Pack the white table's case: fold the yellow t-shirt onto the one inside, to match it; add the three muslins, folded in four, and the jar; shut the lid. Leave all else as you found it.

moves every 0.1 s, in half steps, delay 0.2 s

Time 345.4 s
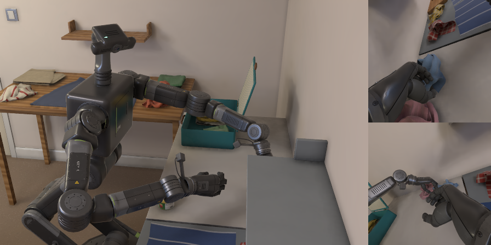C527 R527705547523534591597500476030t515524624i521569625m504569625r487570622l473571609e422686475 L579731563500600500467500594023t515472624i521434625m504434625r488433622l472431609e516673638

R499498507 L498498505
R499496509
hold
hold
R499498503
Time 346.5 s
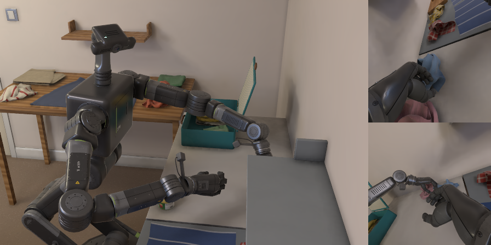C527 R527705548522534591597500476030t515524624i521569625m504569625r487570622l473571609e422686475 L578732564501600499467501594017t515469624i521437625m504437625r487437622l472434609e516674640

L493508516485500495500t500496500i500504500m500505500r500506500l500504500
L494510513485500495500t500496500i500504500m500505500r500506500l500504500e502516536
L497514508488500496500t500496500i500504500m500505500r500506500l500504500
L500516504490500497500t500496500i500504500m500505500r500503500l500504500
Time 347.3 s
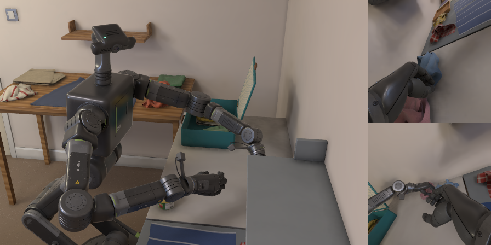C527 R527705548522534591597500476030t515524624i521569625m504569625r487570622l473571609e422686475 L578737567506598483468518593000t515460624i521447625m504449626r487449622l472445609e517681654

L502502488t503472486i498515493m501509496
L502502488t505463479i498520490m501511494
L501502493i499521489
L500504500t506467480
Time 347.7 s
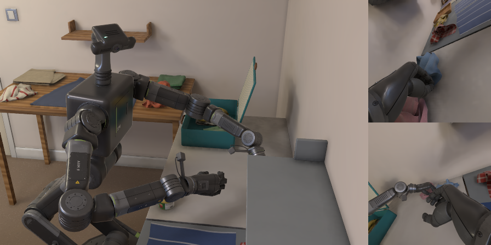C527 R527705548522534591597500476030t515524624i521569625m504569625r487570622l473571609e422686475 L578739565507598481468520592000t514455623i519447625m505452625r487453622l472451609e516683653

L498502501m500511494
hold
L499500503
Lt506471482
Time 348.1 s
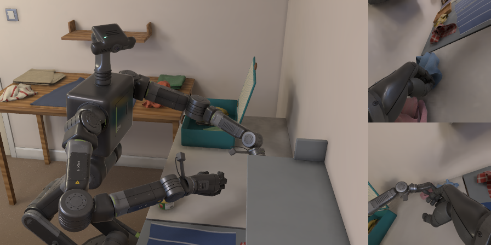C527 R527705548522534591597500476030t515524624i521569625m504569625r487570622l473571609e422686475 L578740564507598481468520592000t515451622i523447625m503453624r487453622l472451609e516684651

Lt506472482i496521490
hold
Lt506474484m502507496l500499500
L499498503504500500500t504488492i497511494m502500498r500495500l499494501
L498498501507500501500t502511502i499497499m500490501r500486500l499488501
L500498500510500503500t501526505i500487501m499481502r500483500l500483500
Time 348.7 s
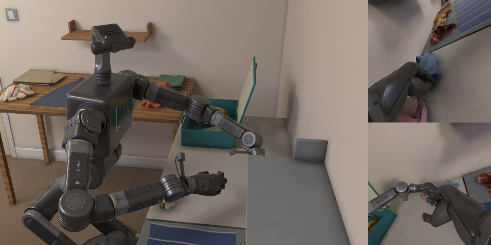C527 R527705548522534591597500476030t515524624i521569625m504569625r487570622l473571609e422686475 L579740564507598481468520592000t514446620i523448625m503454624r487453622l472451609e516684650

L500498500510500504500t500526505i500487500m499482503r500489500
L499498498512500504500i500487500m500488501r500492500l500492500
L498502501512500504500t500513502i499495500m501495500l501496500
L496502501512500504500t500512502i499500500
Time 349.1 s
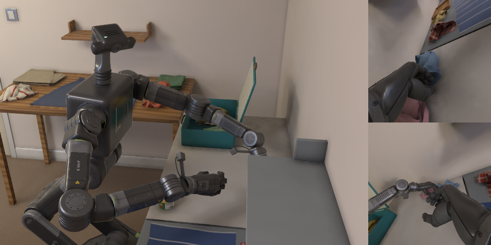C527 R527705548522534591597500476030t515524624i521569625m504569625r487570622l473571609e422686475 L579739564505599487467514594014t515464623i522435626m503436626r487436622l472434609e516682647

L499502503510500504500t500512502
L499502503510500504500t500511502
L499504503510500503500
Lt499508501
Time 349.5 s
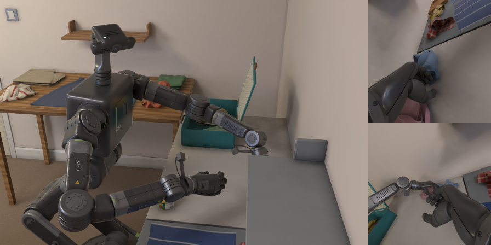C527 R527705548522534591597500476030t515524624i521569625m504569625r487570622l473571609e422686475 L579739564502600495467506594024t515472624i521433625m504433625r487433622l472431609e516679642

hold
Lt499506501
hold
Lt499504501
L497504508503500501500
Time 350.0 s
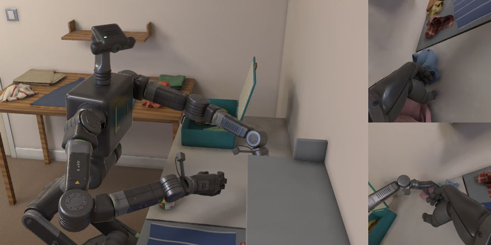C527 R527705548522534591597500476030t515524624i521569625m504569625r487570622l473571609e422686475 L579739564501600498467502594028t515476624i521433625m504433625r487433622l472431609e515678638

L494504513t499503501
L492504518503500501500t500503501
L492504523504500500500t500502501
L492504523505500502500t500502500
L493504520505500502500t500501500i500501500
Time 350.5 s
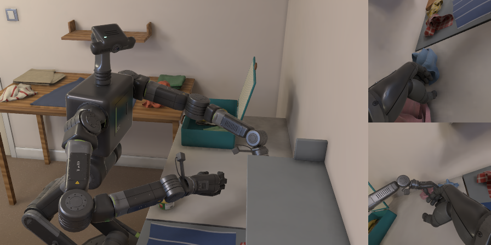C527 R527705548522534591597500476030t515524624i521569625m504569625r487570622l473571609e422686475 L578739565500600500467500594027t515475625i521433625m504433625r487433622l472431609e515678640

L493504520505500502500t500498499
L491506521505500502500t500497499
L492506518505500502500t500497499
L494506513
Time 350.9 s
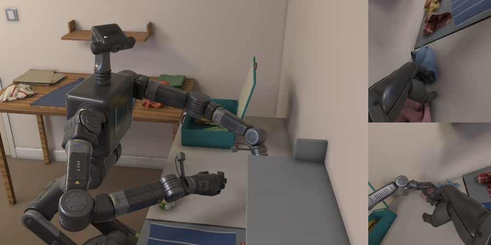C527 R527705548522534591597500476030t515524624i521569625m504569625r487570622l473571609e422686475 L577739568499600503467497594028t515476625i521433625m504433625r487433622l472431609e517677643

hold
hold
L498504505m500501500r500501500l500501500
L498496505497502499500t500498500i500502500r500504500l500504500
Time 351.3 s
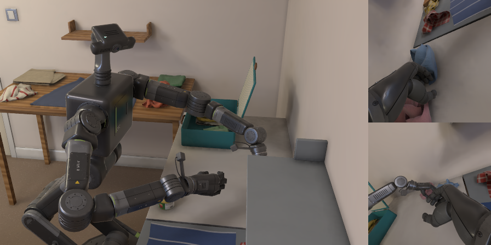C527 R527705548522534591597500476030t515524624i521569625m504569625r487570622l473571609e422686475 L576739570499600504467495594025t515474624i521433625m504433625r487433622l472431609e517677645

L498488505495502498500t501489498i500506499m500503499r500506500l500506500
L498486501493500499500t500498500i500501500m500501500r500502500l500502500
L499486498495500498500t501490498i500506499m500504499r500504500l500504500
L500492494t500504501i500498500m500499500r500497500l500497500
L502494488497500499500
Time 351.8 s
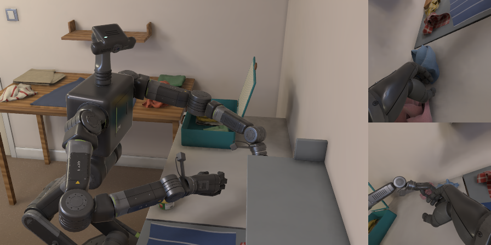C527 R527705548522534591597500476030t515524624i521569625m504569625r487570622l473571609e422686475 L577738571500600502467498595016t515467623i521437625m504435625r487437622l472436609e517677648

L504496483i500496501
L506498483
hold
Lt500501500
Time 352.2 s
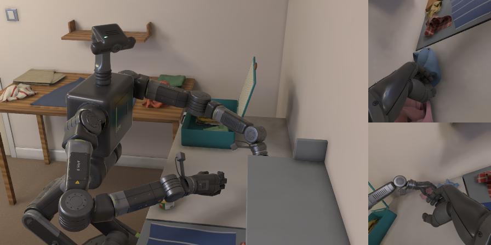C527 R527705548522534591597500476030t515524624i521569625m504569625r487570622l473571609e422686475 L577737568500600500467500594021t515470624i521435625m504434625r487435622l472433609e517677646

hold
hold
hold
L500498494
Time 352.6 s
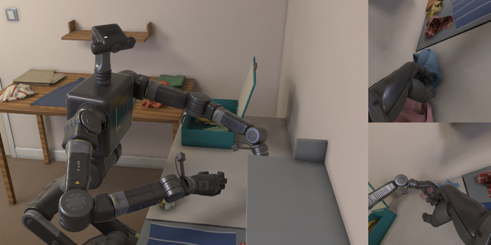C527 R527705548522534591597500476030t515524624i521569625m504569625r487570622l473571609e422686475 L578737566500600500467500595022t515471624i521434626m504434625r487434622l472433609e516677643

L501498487
L500500483
L499502487
L500504494
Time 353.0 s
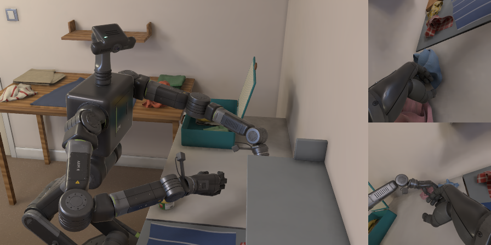C527 R527705548522534591597500476030t515524624i521569625m504569625r487570622l473571609e422686475 L578737565500600500467500594022t515472624i521434626m504434625r487434622l472433609e516677640

L499506498
L499508503
L499510503
L498506501
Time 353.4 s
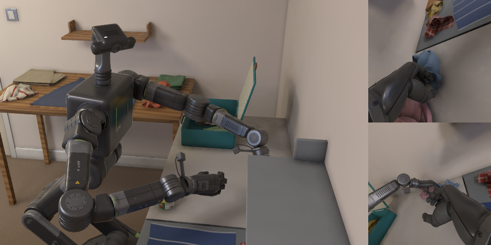C527 R527705548522534591597500476030t515524624i521569625m504569625r487570622l473571609e422686475 L578739563500600500467500595022t515472624i521434626m504434625r487434622l472433609e514677636

hold
hold
hold
Lt500496500i500504500m500504500r500506500l500506500
